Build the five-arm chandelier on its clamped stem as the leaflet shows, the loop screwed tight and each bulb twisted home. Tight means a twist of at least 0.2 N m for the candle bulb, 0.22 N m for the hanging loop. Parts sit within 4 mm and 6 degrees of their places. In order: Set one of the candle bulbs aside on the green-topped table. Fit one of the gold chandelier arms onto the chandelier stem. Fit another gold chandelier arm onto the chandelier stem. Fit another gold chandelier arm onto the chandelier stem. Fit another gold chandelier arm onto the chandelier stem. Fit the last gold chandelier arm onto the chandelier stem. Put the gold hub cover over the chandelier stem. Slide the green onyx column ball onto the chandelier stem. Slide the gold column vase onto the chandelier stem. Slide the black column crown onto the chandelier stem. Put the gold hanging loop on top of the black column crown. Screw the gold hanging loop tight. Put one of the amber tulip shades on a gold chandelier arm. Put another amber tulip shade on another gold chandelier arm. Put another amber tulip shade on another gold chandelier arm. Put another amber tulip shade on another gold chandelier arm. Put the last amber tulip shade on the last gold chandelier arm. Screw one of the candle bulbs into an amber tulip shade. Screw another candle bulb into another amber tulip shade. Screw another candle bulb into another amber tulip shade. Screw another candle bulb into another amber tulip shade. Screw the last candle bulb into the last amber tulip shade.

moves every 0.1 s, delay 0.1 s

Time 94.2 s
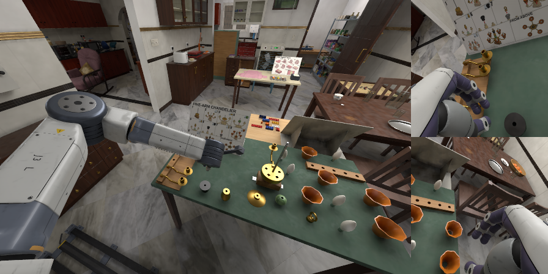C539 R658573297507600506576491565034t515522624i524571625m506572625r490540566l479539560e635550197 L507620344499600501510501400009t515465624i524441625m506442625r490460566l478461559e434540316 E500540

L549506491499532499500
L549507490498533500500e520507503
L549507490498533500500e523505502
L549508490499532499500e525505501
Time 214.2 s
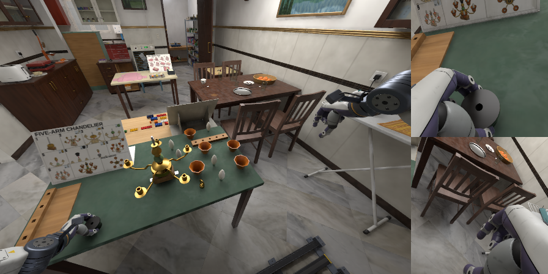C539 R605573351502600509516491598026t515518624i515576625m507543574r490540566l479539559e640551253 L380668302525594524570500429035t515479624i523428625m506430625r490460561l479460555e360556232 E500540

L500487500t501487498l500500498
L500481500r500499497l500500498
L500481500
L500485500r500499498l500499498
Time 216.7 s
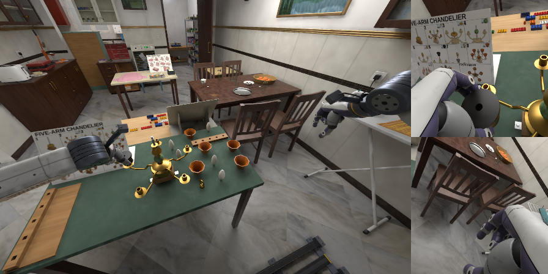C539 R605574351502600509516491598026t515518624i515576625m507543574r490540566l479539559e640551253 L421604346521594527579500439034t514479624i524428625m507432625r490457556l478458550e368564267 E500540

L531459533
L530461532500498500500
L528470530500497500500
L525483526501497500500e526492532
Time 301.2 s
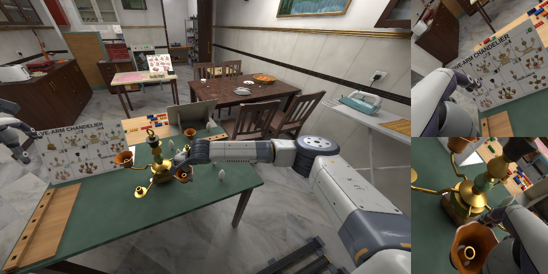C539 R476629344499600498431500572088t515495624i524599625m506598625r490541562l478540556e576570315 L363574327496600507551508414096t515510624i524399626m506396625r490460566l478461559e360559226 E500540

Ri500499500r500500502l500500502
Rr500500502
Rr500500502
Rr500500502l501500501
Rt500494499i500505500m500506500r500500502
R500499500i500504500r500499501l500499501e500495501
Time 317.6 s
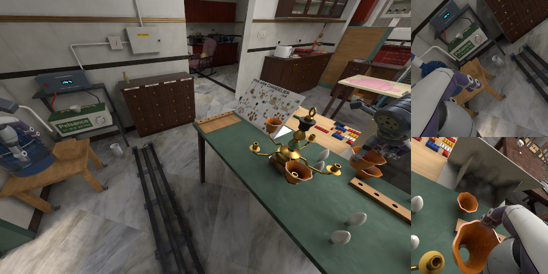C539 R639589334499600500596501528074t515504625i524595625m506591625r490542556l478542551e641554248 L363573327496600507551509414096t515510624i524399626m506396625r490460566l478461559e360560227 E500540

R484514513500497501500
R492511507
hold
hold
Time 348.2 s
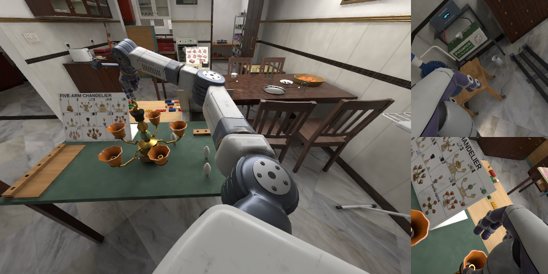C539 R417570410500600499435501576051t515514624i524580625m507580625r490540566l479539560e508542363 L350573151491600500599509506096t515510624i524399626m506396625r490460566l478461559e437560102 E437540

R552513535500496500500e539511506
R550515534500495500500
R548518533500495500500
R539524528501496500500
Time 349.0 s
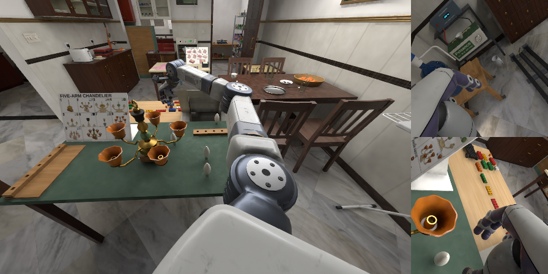C539 R447593433500600499426501567051t515514624i524580625m507580625r490540566l479539560e528553365 L350573151491600500599509506096t515510624i524399626m506396625r490460566l478461559e437560102 E437540

R493559503501496500500e495514500
R492549501500496501500
R494535501500497501500
R496518500
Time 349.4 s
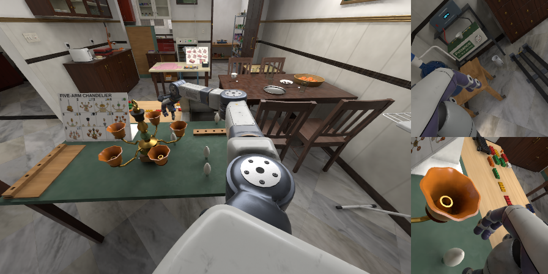C539 R444613433500600500422500563051t515514624i524580625m507580625r490540566l479539560e525558365 L350573151492600500599508506096t515510624i524399626m506396625r490460566l478461559e437560102 E437540

R499506500
hold
hold
R500506500
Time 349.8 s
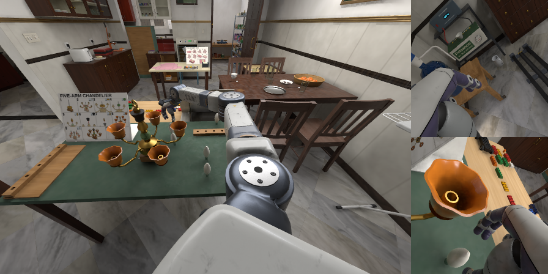C539 R444615434500600500422500563051t515514624i524580625m507580625r490540566l479539560e524559365 L350573151491600500599509506096t515510624i524399626m506396625r490460566l478461559e437560102 E437540

R500513500
R500522500
R500528500
R500529500
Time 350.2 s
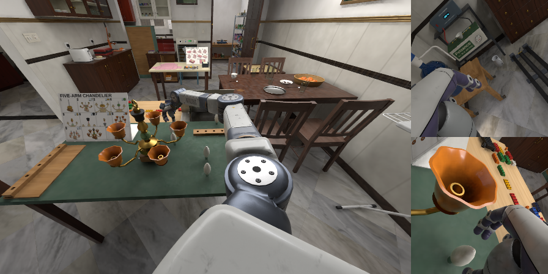C539 R444623434500600500422500563051t515514624i524580625m507580625r490540566l479539560e523562365 L350573151491600500599509506096t515510624i524399626m506396625r490460566l478461559e437560102 E437540

R500526500
R500520499
R500513500
R500506500
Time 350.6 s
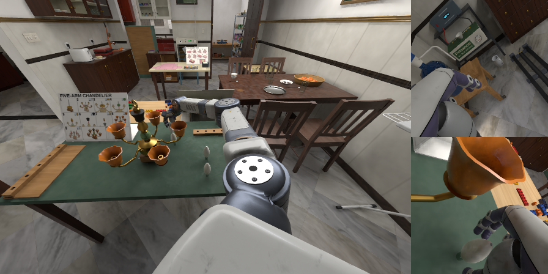C539 R444632433500600500422500563051t515514624i524580625m507580625r490540566l479539560e522565365 L350573151492600500599508506096t515510624i524399626m506396625r490460566l478461559e437560102 E437540

R500502500
hold
Rt500506500i500494500m500494500
Rt500512500i500488500m500488500
Rt500512500i500488500m500488500
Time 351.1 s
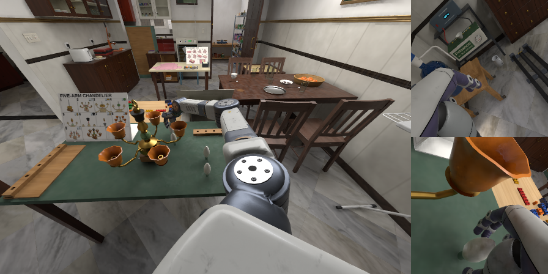C539 R444633433500600500422500563049t515515624i524578625m507579625r490540566l479539560e522566365 L350573151492600500599508506096t515510624i524399626m506396625r490460566l478461559e437560102 E437540

Rt500510500i500495500m500495500
Rt500498500i500498500m500498500
Rt500503499i499497499m500497499r500500499l500500499
Rt501509498i499494499m499494498r500500497l501500497
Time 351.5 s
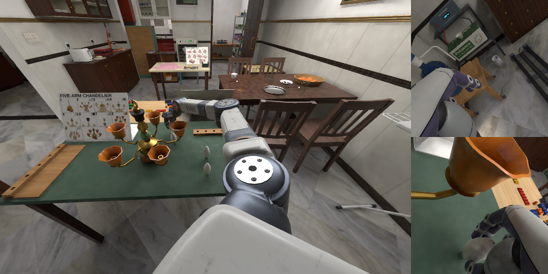C539 R444632433500600500422500563031t515523625i524569626m507569626r490540566l478539560e522566365 L350573151492600500599508506096t515510624i524399626m506396625r490460566l478461559e437560102 E437540

Rt501515496i499494498m499494497
Rm500495498r500500497l501501497
Rt501515496i499493498m500494498r500500497l501501497
Rt501514497i499492499r500500497
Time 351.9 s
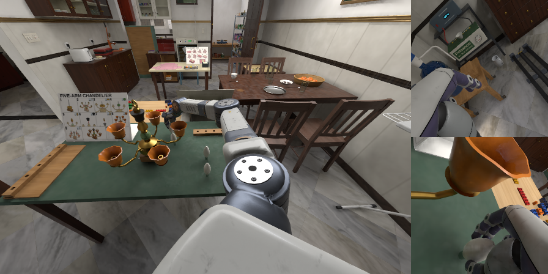C539 R444632433500600500422500563028t515525624i524568625m506568625r490540563l479539556e522566364 L350573151492600500599508506096t515510624i524399626m506396625r490460566l478461559e437560102 E437540

R500498500m500493498r500500497l500500498
R500494500r500500497l500500498
R500486500
R500481500r500501498l500501498
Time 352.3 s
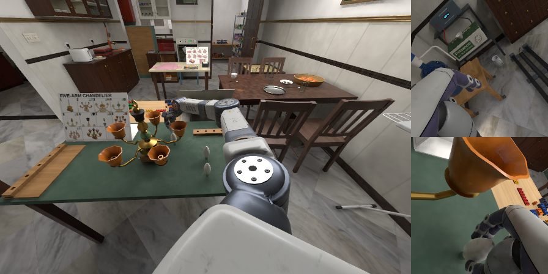C539 R444631433500600500422500563028t515524624i524567626m506567625r490540559l479540553e522564365 L350573151492600500599508506096t515510624i524399626m506396625r490460566l478461559e437560102 E437540

R500482500
R500486500
R500492500r499501499l500501499e500493501
R500497500
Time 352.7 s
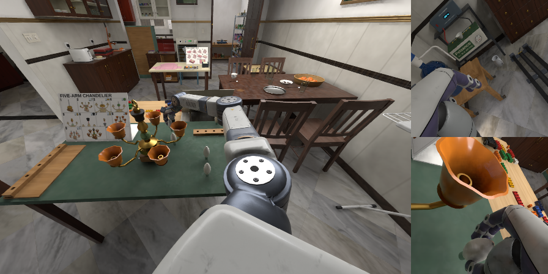C539 R444624433500600500422500563028t515524624i524567626m506567625r490541558l479541552e523562365 L350573151491600500599509506096t515510624i524399626m506396625r490460566l478461559e437560102 E437540

hold
Rr500501499
R501499499
R506492495
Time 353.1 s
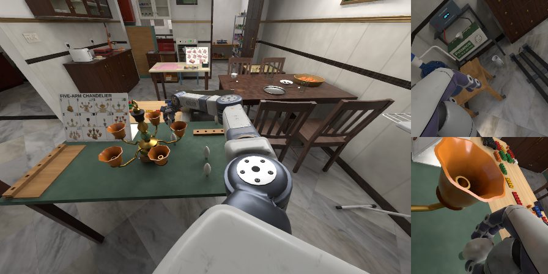C539 R444624433500600500422500563028t515524624i524567626m506567625r490542557l478542551e524562365 L350573151492600500599508506096t515510624i524399626m506396625r490460566l478461559e437560102 E437540

R513482491
R521468485
R525458480
R519453480
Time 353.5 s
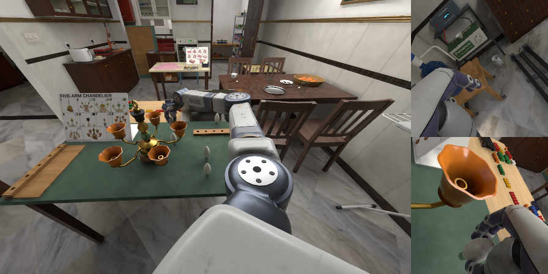C539 R449617430500600500422500563028t515524624i524567626m506567625r490542556l478542551e532558364 L350574151492600500599508506096t515510624i524399626m506396625r490460566l478461559e437560102 E437540

R507451483
R490451488
R478450492499500499500
R469449493
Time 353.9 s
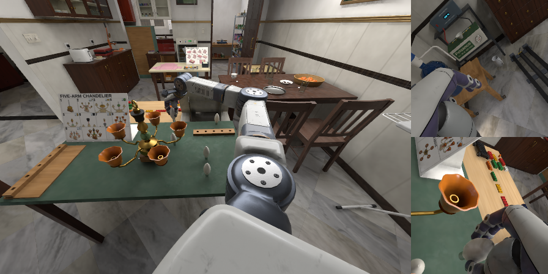C539 R451594422499600500423499563028t515524624i524567626m506567625r490542556l478542551e538553364 L350573151491600500599509506096t515510624i524399626m506396625r490460566l478461559e437560102 E437540

R468451494e466484504
R468458495
R470468498
R472489501
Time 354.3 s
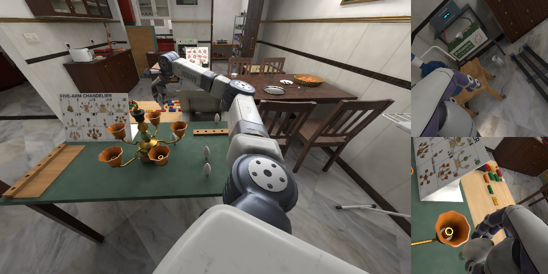C539 R438575420500600500423500563028t515524624i524567626m506567625r490542556l478542551e524547365 L350574151491600500599509506096t515510624i524399626m506396625r490460566l478461559e437560102 E437540

R475510505500501500500
R478533508
R481545510
R486542508
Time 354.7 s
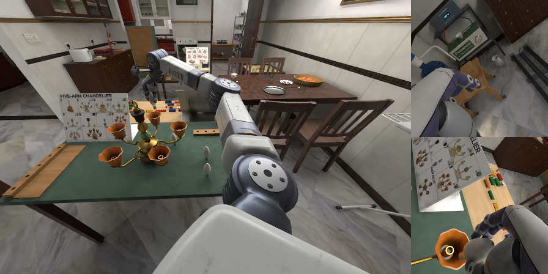C539 R428582422500600499423501564028t515524624i524567626m506567625r490542556l478542551e514550365 L350574151492600500599508506096t515510624i524399626m506396625r490460566l478461559e437560102 E437540

R490531506t500514497m500494499r500501499
R495516503
hold
hold
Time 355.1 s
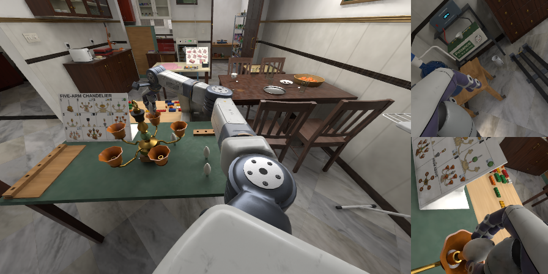C539 R424593424500600499423501564028t514524624i524567626m506568626r490543556l478542551e511553364 L350574151492600500599508506096t515510624i524399626m506396625r490460566l478461559e437560102 E437540

hold
R500503500499500500500
R499507501498500499500
R499509501
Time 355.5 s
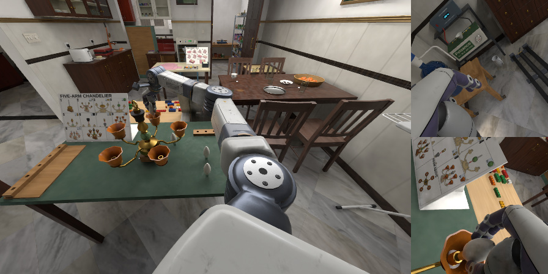C539 R424593424500600499423501564028t514524624i524567626m506568626r490543556l478542551e511554365 L350574151491600500599509506096t515510624i524399626m506396625r490460566l478461559e437560102 E437540

R499508500e499499500 Le499500500
R500507500
R500504500
hold
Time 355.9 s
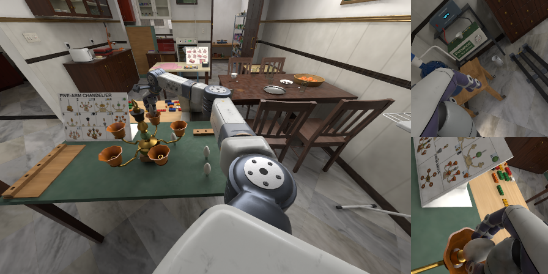C539 R424596425501600498423502564028t514524624i524567626m506568626r490543556l478542551e510553364 L350573151492600500599508506096t515510624i524399626m506396625r490460566l478461559e437559102 E437540

R500501500
hold
hold
R500501500t502518495i499490497m500492497
R500502500t504529490i498485495m499487494r500500501l500500501
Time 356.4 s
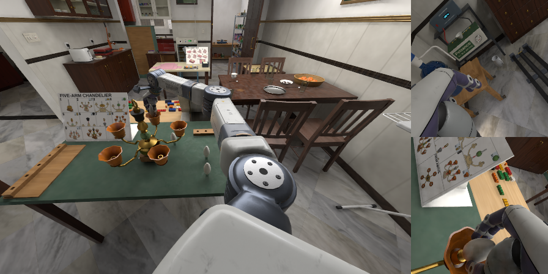C539 R424596425501600498423502564028t514524624i524567626m506568626r490543556l478542551e510553364 L350573151492600500599508506096t515510624i524399626m506396625r490460566l478461559e437559102 E437540

R500504500t504535487i497482494m499483493
R500505500t505536485i497481493m499483493
R500504500t504536486r500500499l500500499
R500503500500501500500
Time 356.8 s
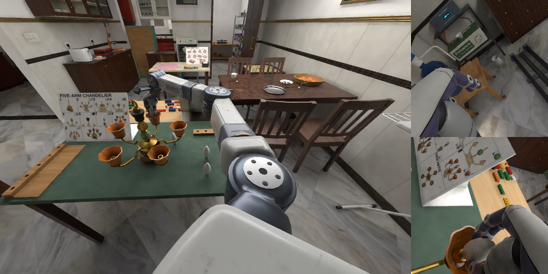C539 R424598424501600498423502564026t515525624i524567625m505566625r490543557l478542552e510554364 L350573151491600500599509506096t515510624i524399626m506396625r490460566l478461559e437559102 E437540

R500501500500507500500t504535486
R500501500500514500500t504533488i497482494m500485494
R500501500500524500500t504530490i497484495m500486495
R500500500500531500500t504528490m500487495
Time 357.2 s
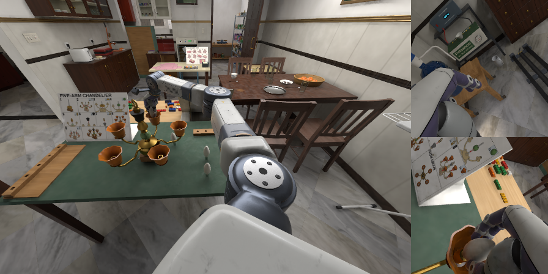C539 R424599424501600497433503574026t514525624i524567625m505567625r490543556l478542551e510553364 L350573151491600500599509506096t515510624i524399626m506396625r490460566l478461559e437559102 E437540

R500500500500534500500t504527491i498485495
R499500500500534500500t504526492i499485496m500488496
R499500500500534500500t503525492e477493495
R499500500500533500500i498486496
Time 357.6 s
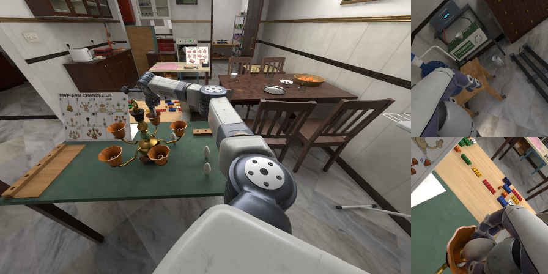C539 R424599424499600497476503597027t514525624i524567625m505567625r490543556l478542551e503552363 L350573151491600500599509506096t515510624i524399626m506396625r490460566l478461559e437559102 E437540

R499500500500528499500t503524493
R500500500500521499500t503518495i498490497m500491497
R500500500500511500500t501506499i500497499m500497499
R500500500500504500500t500499500i501501500m500501500
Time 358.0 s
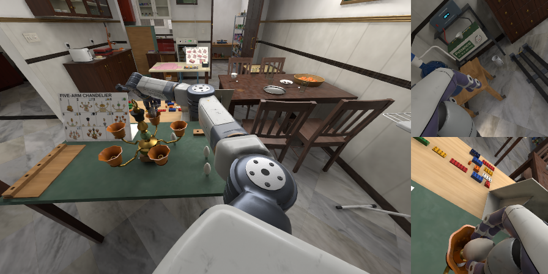C539 R424599425499600497512503599027t514525624i524567626m506567626r490543556l478542551e496551361 L350573151492600500599508506096t515510624i524399626m506396625r490460566l478461559e437559102 E437540

Rt500497500i500503500m500503500
Rt500496500i500505500m500505500
Rt501493500i499509500m500509500r500500503l501499504
Rt501495500i499506500m500506500r500499504l500499503
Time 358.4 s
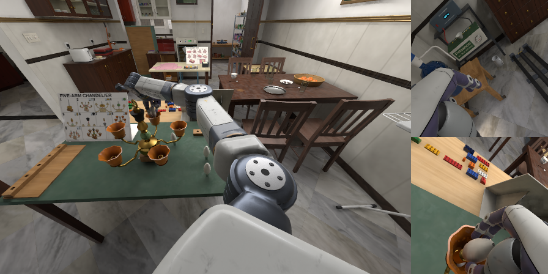C539 R424599425499600497513503599036t514521624i525571626m506571626r490543556l478542551e495551361 L350573151492600500599508506096t515510624i524399626m506396625r490460566l478461559e437559102 E437540

Rt501498500r500498507l501498506
R500500500500498500500m501500500r500499504l500499503
R500500500500490500500t500501500r500500503l500500503
R500500500500481500500r500500502l500500502
